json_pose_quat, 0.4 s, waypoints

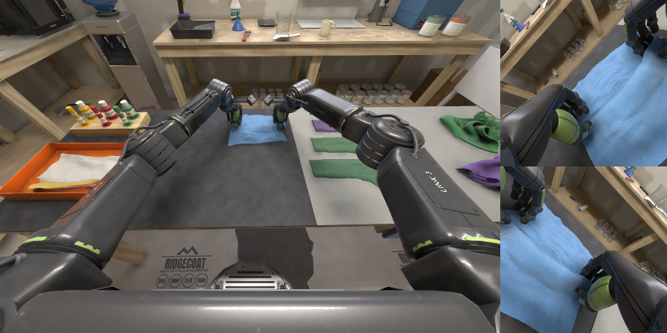R 700 -124 15, -7 2 -100, 98 20 -6, 16, tips 16 36 121, 21 64 124, 4 70 124, -12 67 122, -28 69 109. L 704 59 15, -7 -1 -100, -97 22 6, 16, tips 16 -36 122, 21 -64 124, 4 -70 124, -13 -66 122, -28 -69 109. Base. Head 0 52. Camera 99 0 495, 61 0 -79, 0 -100 0
{"right": {"position": [0.700, -0.124, 0.015], "rotation": [0.032, -0.632, -0.774, 0.015], "gripper": 0.016, "thumb": [0.016, 0.036, 0.121], "index": [0.021, 0.064, 0.124], "middle": [0.004, 0.070, 0.124], "ring": [-0.012, 0.067, 0.122], "little": [-0.028, 0.069, 0.109]}, "left": {"position": [0.704, 0.059, 0.015], "rotation": [0.027, 0.626, -0.780, -0.018], "gripper": 0.016, "thumb": [0.016, -0.036, 0.122], "index": [0.021, -0.064, 0.124], "middle": [0.004, -0.070, 0.124], "ring": [-0.013, -0.066, 0.122], "little": [-0.028, -0.069, 0.109]}, "base": [0.000, 0.000, 0.000], "head": [0.000, 0.909]}

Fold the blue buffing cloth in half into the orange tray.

{"right": {"position": [0.693, -0.126, 0.013], "rotation": [0.034, -0.632, -0.774, 0.017], "gripper": 0.001, "thumb": [0.016, 0.043, 0.120], "index": [0.021, 0.059, 0.123], "middle": [0.004, 0.064, 0.123], "ring": [-0.012, 0.063, 0.122], "little": [-0.027, 0.065, 0.109]}, "left": {"position": [0.697, 0.061, 0.014], "rotation": [0.030, 0.626, -0.779, -0.020], "gripper": 0.003, "thumb": [0.016, -0.041, 0.121], "index": [0.021, -0.059, 0.124], "middle": [0.004, -0.064, 0.123], "ring": [-0.013, -0.062, 0.122], "little": [-0.028, -0.064, 0.109]}, "head": [0.002, 0.909]}
